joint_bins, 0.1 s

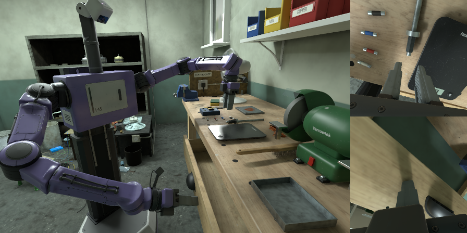R joints 58 34 92 73 -2 -13 24, 643 -32 40, 55 78 -31, -67 19 -71, 0. L joints 123 57 57 77 -32 -111 -75, 552 402 262, -3 -5 -100, 80 -59 0, 26. Torso joints 682. Camera 933 -440 501, -63 72 -30, 76 65 -4

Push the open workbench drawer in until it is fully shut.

123 113 140 113 126 134 119 0 128 128 128 128 128 128 128 72 128
